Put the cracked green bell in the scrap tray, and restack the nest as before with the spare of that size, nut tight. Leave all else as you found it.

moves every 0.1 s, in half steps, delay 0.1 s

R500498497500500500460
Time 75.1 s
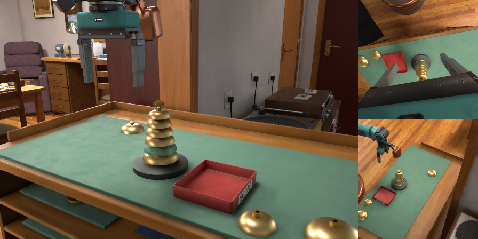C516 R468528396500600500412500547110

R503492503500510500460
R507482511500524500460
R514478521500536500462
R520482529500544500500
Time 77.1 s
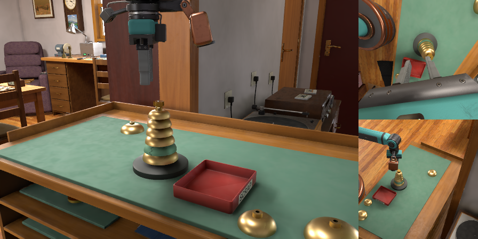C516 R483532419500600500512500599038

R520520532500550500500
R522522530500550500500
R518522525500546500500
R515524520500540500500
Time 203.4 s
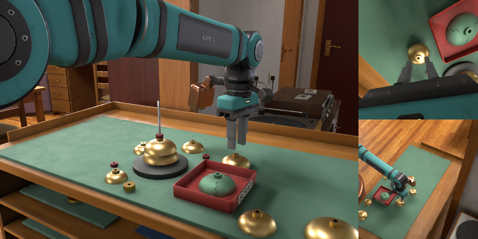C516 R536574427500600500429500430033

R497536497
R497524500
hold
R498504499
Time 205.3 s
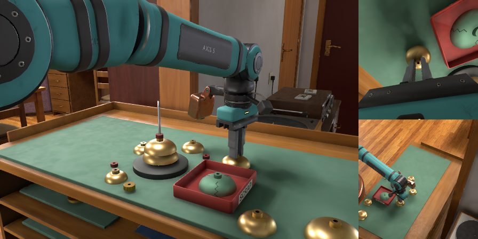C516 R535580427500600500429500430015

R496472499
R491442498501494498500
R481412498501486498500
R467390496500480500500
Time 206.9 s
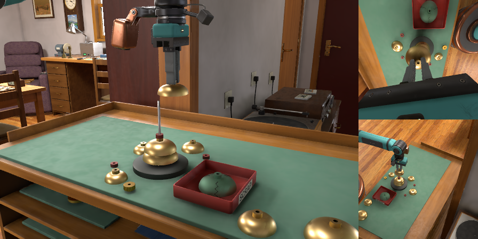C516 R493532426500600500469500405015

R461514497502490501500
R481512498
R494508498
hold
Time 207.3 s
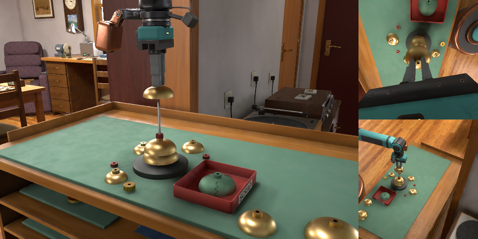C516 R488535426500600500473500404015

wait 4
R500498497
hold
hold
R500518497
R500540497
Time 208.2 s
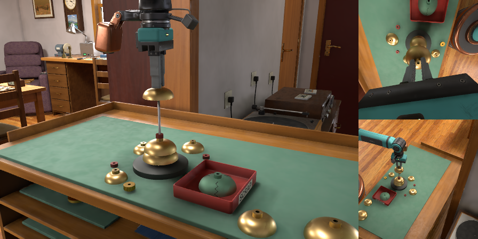C516 R488536426500600500473500404015

R500562497
R500574497
R500580497
R500582497
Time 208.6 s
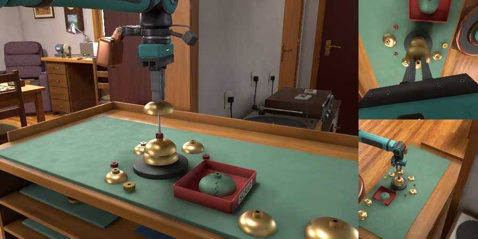C516 R488547426500600500473500404015

R500582497
R500578497
R500566497
R498548499
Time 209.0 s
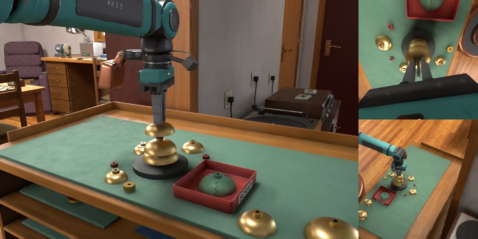C516 R488559426500600500473500404015

R498528499
hold
hold
hold
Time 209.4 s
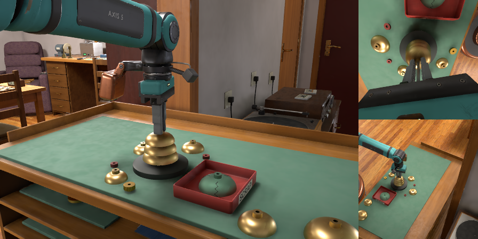C516 R488563426500600500473500404015

hold
R500502497500500500517
hold
hold
hold
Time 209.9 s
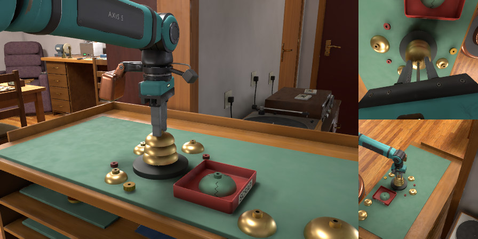C516 R488564426500600500473500404032

hold
hold
R498462499
R498424499
R498384499
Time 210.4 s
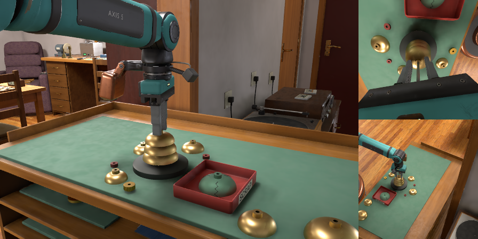C516 R488559426500600500473500404032

R501370498
R516390505500508500500
R536426513500518500500
R559476522500532500500
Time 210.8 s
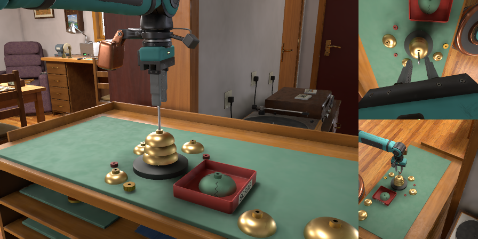C516 R490542427500600501470501405032

R577518529500542500500
R583546531500548500500
R583564531500550500500
R577572529500550500500
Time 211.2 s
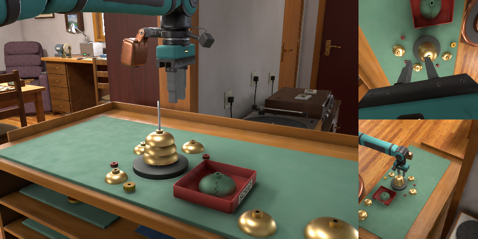C516 R502547432500600500448500414032

R569580525498550499500
R564586523498550499500
R556592523500550500500
R546594519501548498500
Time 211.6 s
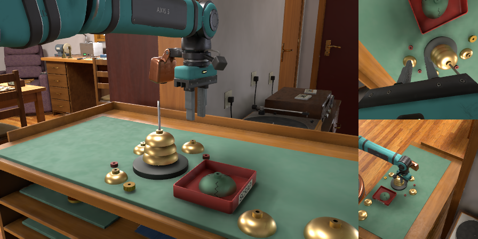C516 R513560436499600500427499432032

R536592513501542498500
R523574506501532498500
R512552502501522498500
R504530501
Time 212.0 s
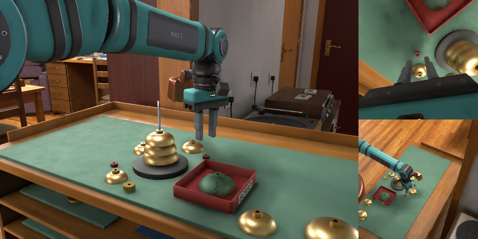C516 R518573438500600500415500448032

R500516500500506500500
hold
R498500499500502500500
R498498499
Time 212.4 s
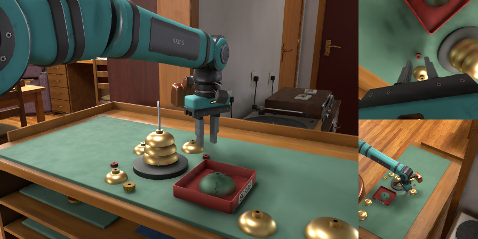C516 R518576438500600500413500450032

hold
hold
R498518499
R498538499
R498552499
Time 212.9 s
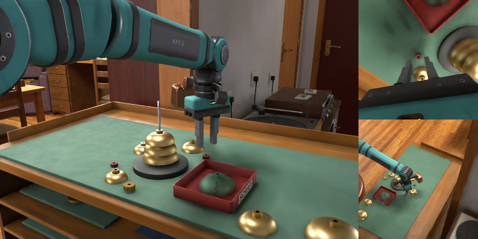C516 R518577438500600500413500450032

R498552499
R498536499
hold
hold
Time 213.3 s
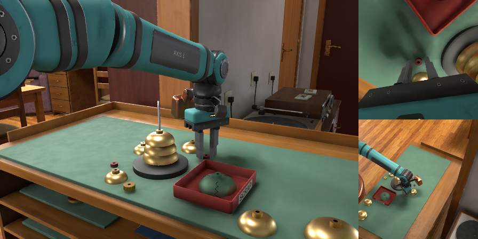C516 R518585438500600500413500450032

hold
hold
R498498499500500500468
hold
hold
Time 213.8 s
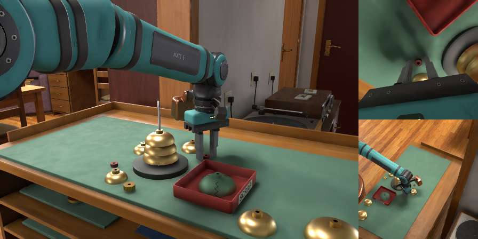C516 R518585438500600500413500450017

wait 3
R498488499
R498474499500498500500
R495442496500486500500
R489412494500474500500
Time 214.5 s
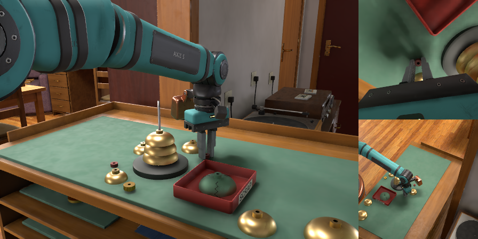C516 R518583438500600500413500450017

R478390490500462500500
R467380486500456500500
R455384482500452500500
R448388478500452500500
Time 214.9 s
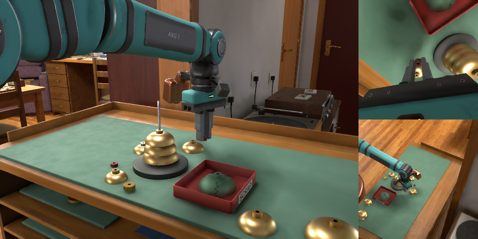C516 R514567437500600500425500434017

R439394474500452500500
R431400470500450500500
R424406467500450500500
R418412464500452500500
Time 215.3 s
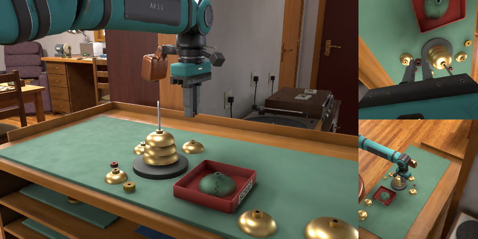C516 R505551433500600500446500416017

R415426462500456500500
R418444464499462502500
R436470471499470502500
R458492482499480502500
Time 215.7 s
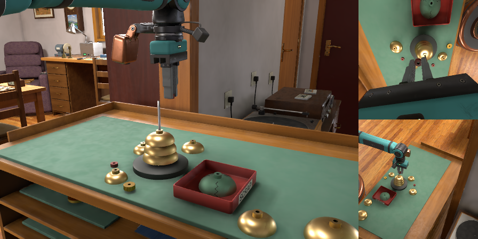C516 R492540427500600500467500406017

R478504490
R489506494
hold
hold
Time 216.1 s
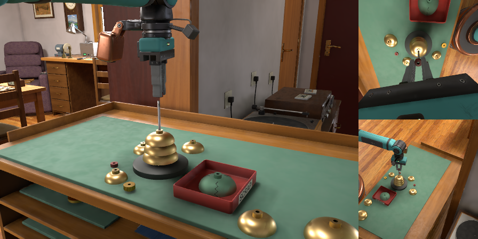C516 R488540426500600500473500404017

hold
hold
R498518499
R498538499
R498560499
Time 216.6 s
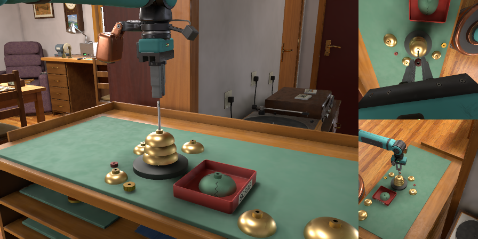C516 R488542426500600500473500404017

R498572499
R500576497
R498574499
R498562499
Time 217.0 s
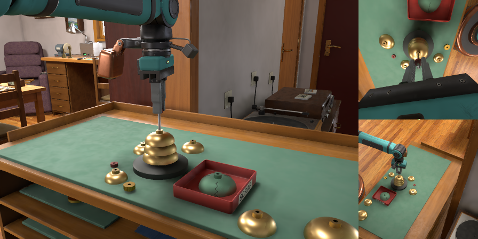C516 R488553426500600499473499404017

R498548499
R500528497
hold
hold
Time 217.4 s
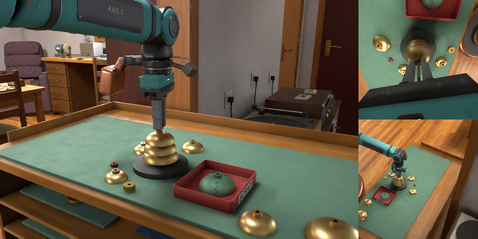C516 R488561426500600500473500404017

hold
R498500499500498500516
hold
hold
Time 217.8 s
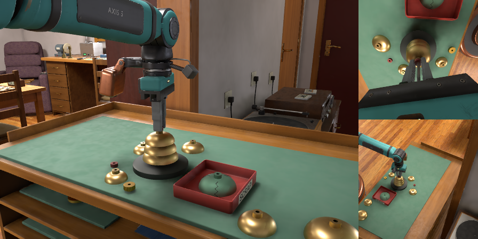C516 R488561426500600500474500404031

hold
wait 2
R500468497
R500436497
R500398497
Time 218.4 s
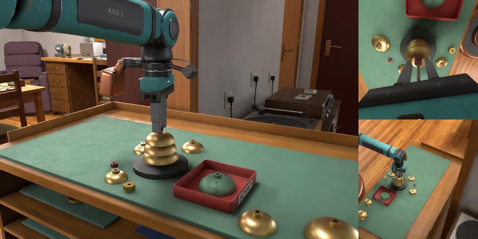C516 R488559426500600500474499403033

R500378500
R508388509500504500500
R518414522500506500500
R536460545500510500500
